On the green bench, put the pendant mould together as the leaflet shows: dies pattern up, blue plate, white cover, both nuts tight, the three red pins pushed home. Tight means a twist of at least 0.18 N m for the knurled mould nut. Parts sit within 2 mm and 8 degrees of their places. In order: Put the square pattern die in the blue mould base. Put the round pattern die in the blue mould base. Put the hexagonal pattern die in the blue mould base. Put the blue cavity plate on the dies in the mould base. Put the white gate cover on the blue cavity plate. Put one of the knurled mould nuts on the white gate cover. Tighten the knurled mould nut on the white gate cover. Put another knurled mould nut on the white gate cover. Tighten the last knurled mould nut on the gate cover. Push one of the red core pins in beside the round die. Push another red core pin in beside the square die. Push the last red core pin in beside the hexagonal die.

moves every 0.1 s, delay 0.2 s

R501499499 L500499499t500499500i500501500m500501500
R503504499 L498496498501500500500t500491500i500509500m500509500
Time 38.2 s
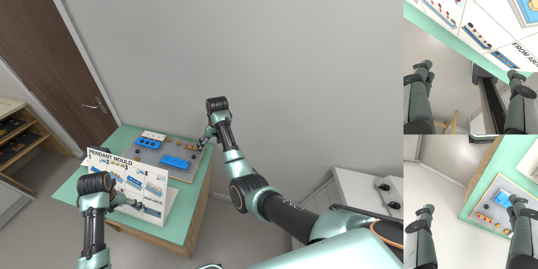C545 R509645371500600500403500475126t500425646i512574647m488574647e530612299 L413671307500600500597500525126t500575645i512426647m488426647e433632232 E485546

R505513500 L494491495503500501500t500488500i500512500m500512500
R510527499501501498500 L485481491504501502500t500489500i500511500m500511500
R516541499 L475470486505504502500t500491500i500511500m500511500
R521552496502502497500 L468462484505513503500t500493500i500511500m500511500
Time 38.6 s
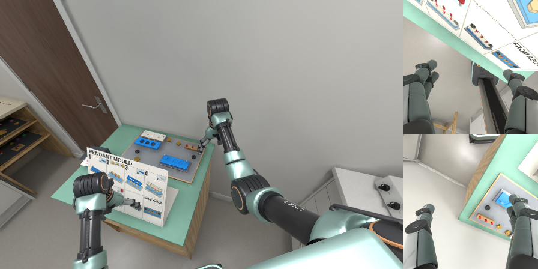C545 R511649372500600500403500475126t500425646i512574647m488574647e531613298 L411668306499600502597500525113t500566646i512436647m488436647e431633231 E485546

R523558494502501497500 L467461483504525505500t500494500i500511500m500511500
R524560490502501497500 L468462483502535506500t500494500i500511500m500511500
R524558487 L470464484499540506500t500494500i500511500m500511500
R524559483501500498500 L469463485496543504500t500493500i500511500m500511500
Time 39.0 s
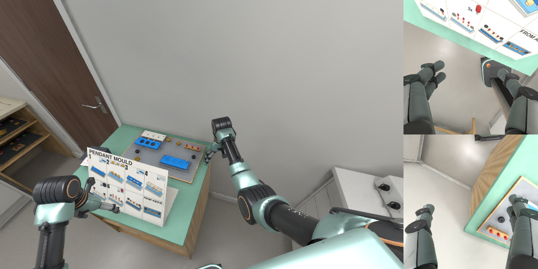C545 R519672371505600501403505477126t500425646i512574647m488574647e537618294 L398653300495599510600505500092t500557646i512448647m488448647e412630223 E485546

R523559480502500498500 L469463486493543502500t500492500i500511500m500511500
R522558475 L468462486492542499500t500491500i500512500m500512500
R522557472501500499500 L468461485492538496500t500491500i500512500m500512500
R521553469501499499500 L475469487494527496500t500491500i500505500m500505500
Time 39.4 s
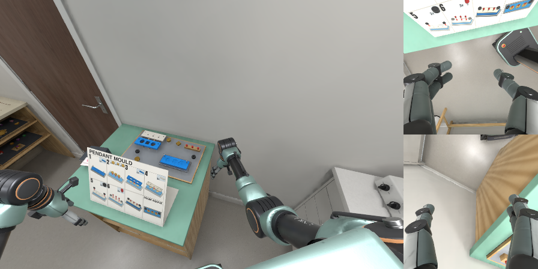C545 R529697363508600503403508478126t500425646i512574647m488574647e543624287 L385638294495600507581508442071t500549646i512461647m488461647e385616218 E485546

R520552465 L485481491497515498500t500491500i500506500m500506500
R520551461 L495491495499506500500t500489500
R519549460501500500500 L500496498t500499499i500502499m500502499
R518548456501499500500 Lt500491498i500509498m500509498
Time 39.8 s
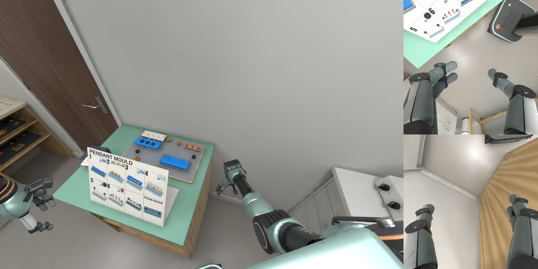C545 R537720350509600503403510477126t500425646i512574647m488574647e548628279 L376628290500600500557500418052t500538646i512469647m488469647e369596216 E485546

R516545453501499501500 L501499499t500495500i500501500m500501500
R513540451 Lt500492499i500504499m500504499
R513540447 Lt500485497i500509498m500509498
R511537445500500502500 Lt500499500i500498500m500498500
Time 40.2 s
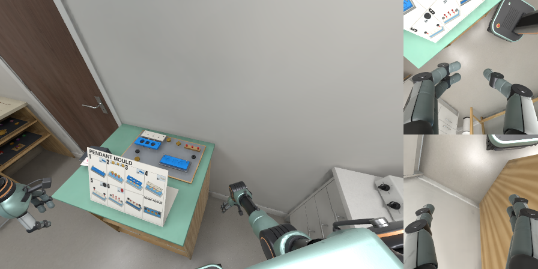C545 R544739332508600504403509476126t500425646i512574647m488574647e551631270 L376627290500600500557500417039t500530645i512475646m488475646e368596215 E485546

R511534443 Lt500503501
R510531441500500502500
R508528440500500502500 Li500496501m500496501
R506524441500500502500
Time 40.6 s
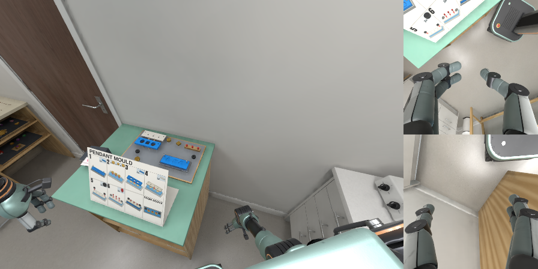C545 R548755309507600504403508476126t500425646i512574647m488574647e553633261 L376627290500600500557500418036t500527645i512475646m488475646e368596216 E485546

R505520444500500502500
R504515452500500502500
R502509467
R501505481500501501500
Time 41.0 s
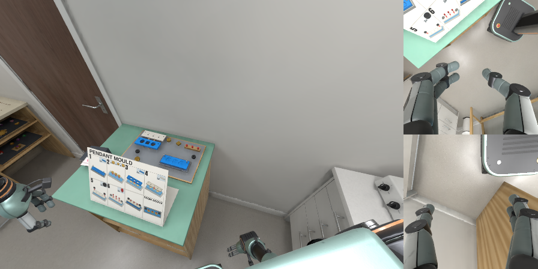C545 R551765285504600504403505476126t500425646i512574647m488574647e554634252 L376627290500600500557500418040t500529645i512472647m488472647e368596216 E485546

R501502493
R501500499
hold
hold
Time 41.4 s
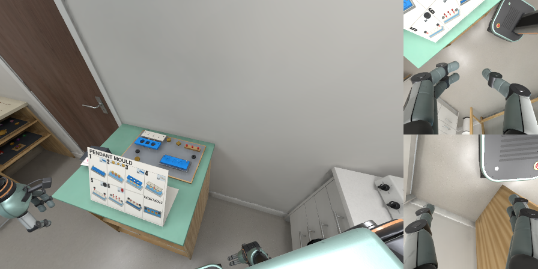C545 R551767278503600504403504477126t500425646i512574647m488574647e554634249 L376627290500600500557500418040t500529645i512472647m488472647e368596216 E485546

hold
hold
R501499499 L502498498
L502498498
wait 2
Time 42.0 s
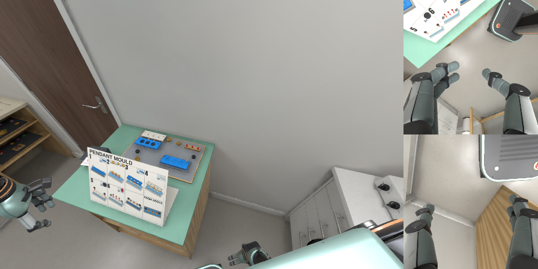C545 R551766278503600504403504477126t500425646i512574647m488574647e554634249 L376627290500600500557500418040t500529645i512472647m488472647e368596216 E485546

B500496498
B500485492
B499470484
B498456477
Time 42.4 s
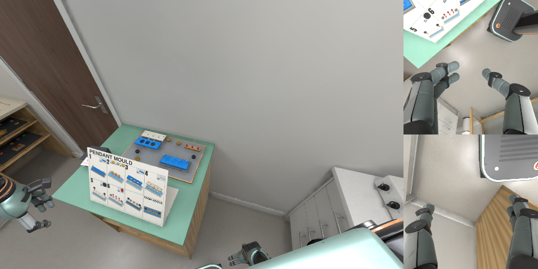C545 R551766278503600504403504477126t500425646i512574647m488574647e555634249 L376627290500600500557500418040t500529645i512472647m488472647e368595216 E485546

B498445471
B498442469
B498444470
B498452474
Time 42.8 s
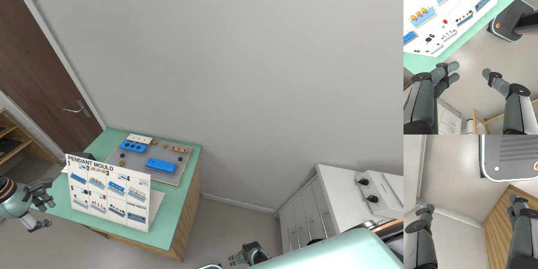C545 R553766279503600504403504477126t500425646i512574647m488574647e556634249 L378627290500600500557500418040t500529645i512472647m488472647e370596217 E485546

B499463480
B499479488
B502494493
B511500488
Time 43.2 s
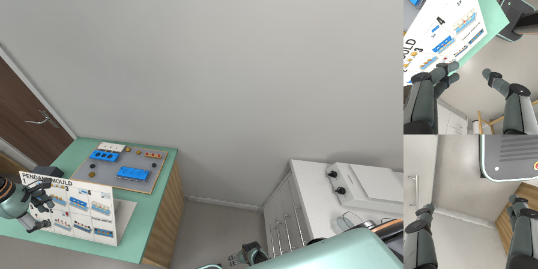C545 R549767278502600504403503477126t500425646i512574647m488574647e552634248 L375627290499600500557500418040t500529645i512472647m488472647e365595215 E485546

B524501475
B537500462
B549498449
B557496441
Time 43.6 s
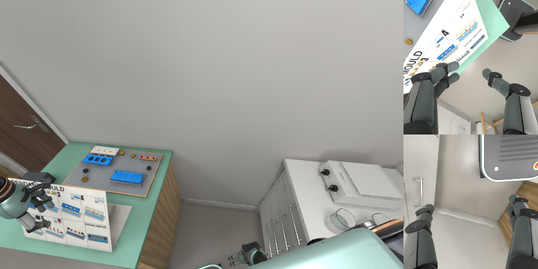C545 R551766280503600505403504477126t500425646i512574647m488574647e554634252 L376627291500600501557501418040t500529645i512472647m488472647e368596219 E485546

B561496436
B562496434
B560496436
B556497440
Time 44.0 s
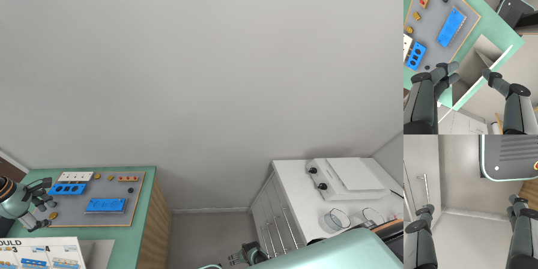C545 R551766278503600504403504477126t500425646i512574647m488574647e554634248 L376627290500600500557500418040t500529645i512472647m488472647e368596215 E485546

B546498450
B537499460
B526499472
hold
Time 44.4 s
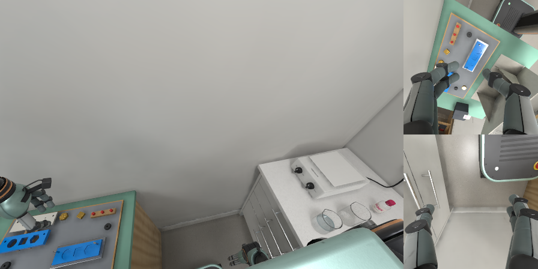C545 R551766277503600504403504477126t500425646i512574647m488574647e555633247 L376627289500600500557500418040t500529645i512472647m488472647e368595214 E485546

hold
hold
hold
hold
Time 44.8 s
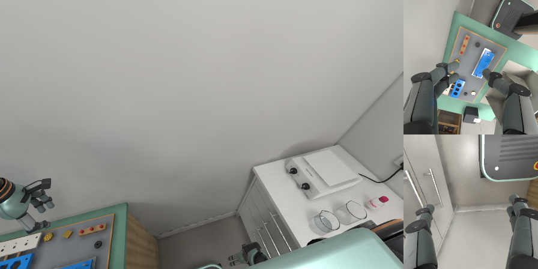C546 R551766277503600504403504477126t500425646i512574647m488574647e554633246 L376627289500600500557500418040t500529645i512472647m488472647e367594213 E485546

L500501505
hold
hold
hold
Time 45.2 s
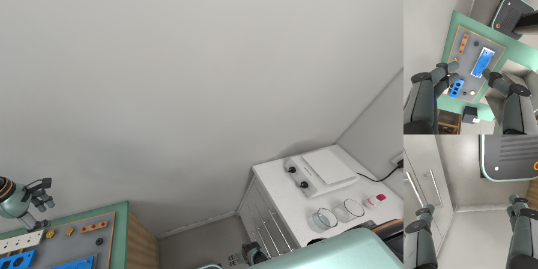C545 R551766279503600504403504477126t500425646i512574647m488574647e554634249 L376627290500600500557500418040t500529645i512472647m488472647e368596216 E485546

hold
hold
E505501
E523502
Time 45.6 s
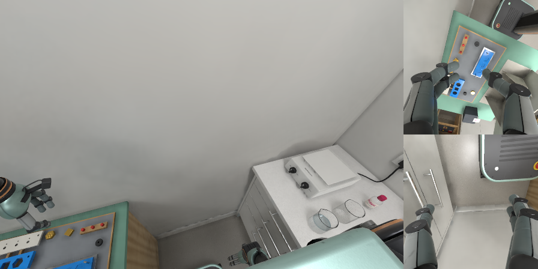C545 R551766278503600504403504477126t500425646i512574647m488574647e554634249 L376627290500600500557500418040t500529645i512472647m488472647e367595215 E485546

E552505
E586509
E616513
E641515
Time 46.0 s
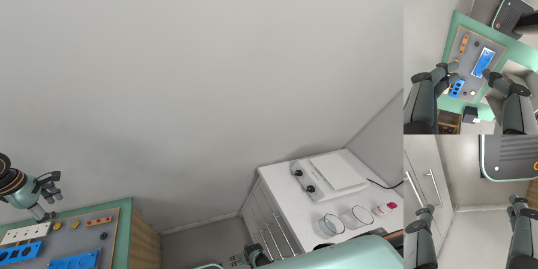C546 R554766274503600504401504485126t500425646i512574647m488574647e555633244 L381627299500600500550500413040t500529645i512472647m488472647e367595225 E490546

E655517
E660517
E655517
E640515
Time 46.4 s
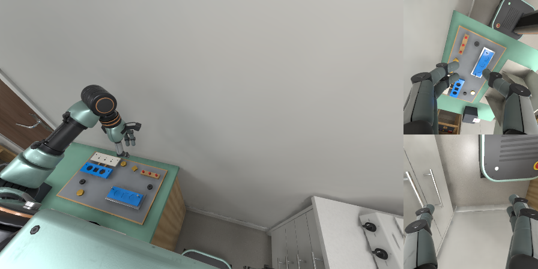C549 R568765238505600502407504537126t500425646i512574647m488574647e554632212 L432626348500600500499500400040t500529645i512472647m488472647e382594292 E520549

E614512
E582508
hold
hold
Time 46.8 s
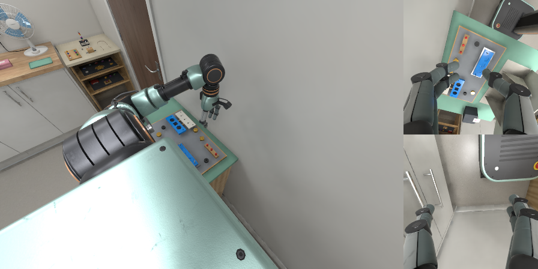C553 R559764195505600499445504584126t500425646i512574647m488574647e532631182 L510625363500600500442500419040t500529645i512472647m488472647e437593346 E555553

hold
hold
hold
hold
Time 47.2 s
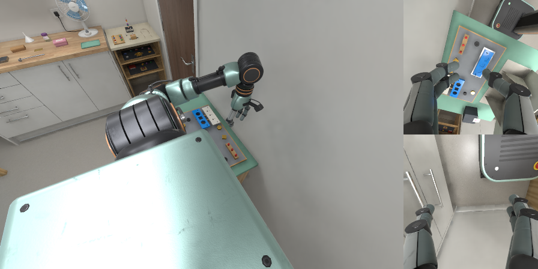C554 R553764186504600498459504591126t500425646i512574647m488574647e524631177 L531624359500600500430500429040t500529645i512472647m488472647e456593354 E565554

hold
L499506502t500499500i500501500m500501500
L499515507500501500500t500495499i500504499m500504499
L499529516500506500500t500499500i500501500m500501500
L499541523500513500500
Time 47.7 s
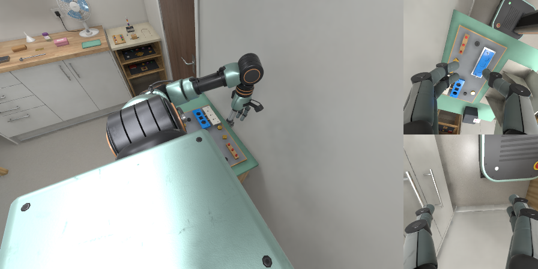C554 R552764186504600498460504591126t500425646i512574647m488574647e524631177 L531626360500600500429500429040t500529645i512472647m488472647e456593354 E565554

L499549526500523500500
L499550527501530499500
L499550527501535499500
L498549526501537500500
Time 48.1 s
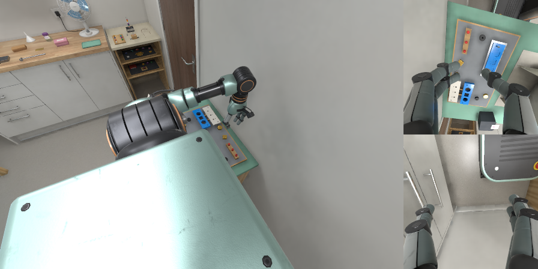C554 R552764185504600498460504591126t500425646i512574647m488574647e524631177 L531644370500600499415499448037t500528645i512474646m488473646e456599349 E565554

L499548526501535500500
L500547526501530500500
L500542523501519499500
L499535519501510499500
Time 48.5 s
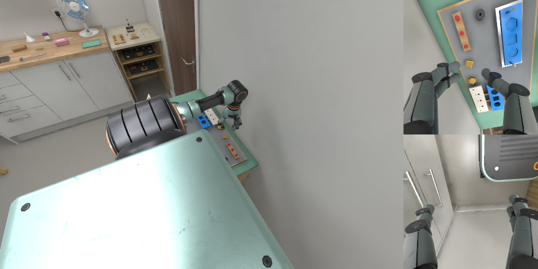C554 R552764185504600498460504591126t500425646i512574647m488574647e524631177 L531665382500600499400499495037t500528645i512473646m488473647e461607343 E565554

L499525514
L500517509
L500508504
L500503501
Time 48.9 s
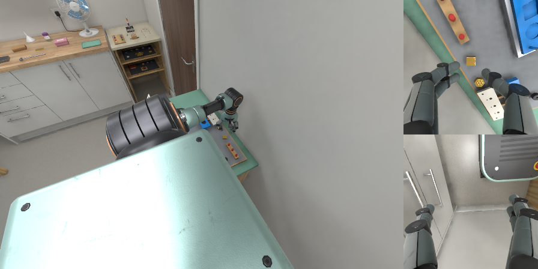C554 R552764185504600498460504591126t500425646i512574647m488574647e524631177 L531679389500600499400500509037t500528645i512473646m488473647e468611340 E565554

L500500500
hold
hold
hold
hold
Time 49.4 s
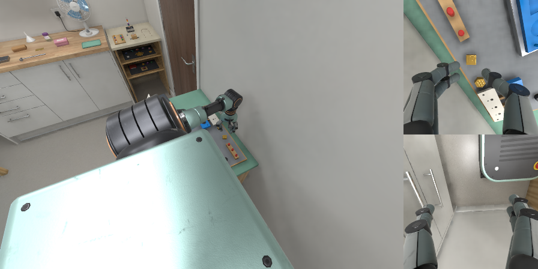C554 R552764185504600498460504591126t500425646i512574647m488574647e524631177 L531681391500600500400500509037t500528645i512473646m488473647e470611340 E565554

hold
L500498499
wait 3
L499504499
L499510499500499500500
L498517499500497501500
L498521499500497501500
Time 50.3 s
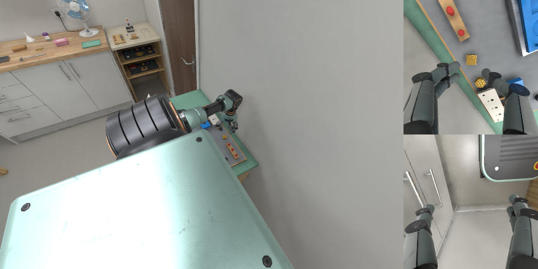C554 R552764185504600498460504591126t500425646i512574647m488574647e524631177 L531683391500600500400500508037t500528645i512473646m488473647e471611340 E565554

L499522499500498500500
L500521499
L500517498501499500500
L499513498
